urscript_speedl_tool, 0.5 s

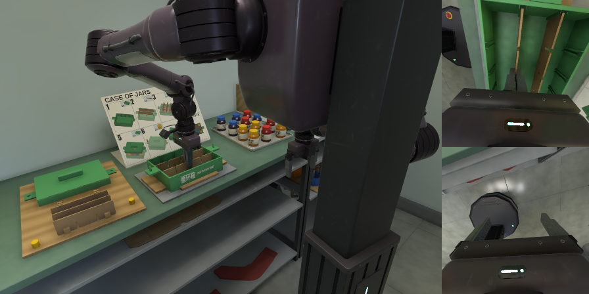R 285 544 912, 0 100 0, 88 0 48, 110. L -137 491 893, -1 100 0, -63 -1 78, 2. Base. Camera 1349, -2 43 90, 100 4 0

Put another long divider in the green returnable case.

speedl(in_tool([0.000, 0.000, 0.000, 0.00, 0.00, 0.00]), a=5) # right
rq_move(0) # right
speedl(in_tool([0.000, 0.000, 0.002, 0.00, 0.00, 0.00]), a=5) # left
rq_move(204) # left
set_base([0.000, 0.000, 0.000])
